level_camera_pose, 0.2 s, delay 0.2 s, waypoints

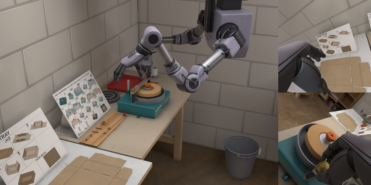R 58 1019 2438, 1 100 1, -12 1 -99, 22, tips 14 28 124, 22 64 125, 5 65 125, -11 41 59, -27 38 55. L -53 675 1576, 0 100 0, 99 0 12, 96, tips 15 12 123, 26 -105 124, 5 -106 125, -16 -106 122, -40 -102 103. Base. Camera 1202, -1 43 90, 100 1 0
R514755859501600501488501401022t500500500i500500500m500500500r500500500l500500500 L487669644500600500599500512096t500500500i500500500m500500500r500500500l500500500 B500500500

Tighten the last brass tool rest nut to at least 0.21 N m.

R514755859500600501447501415007t503520494i499493498m500491497r500501499l500501499
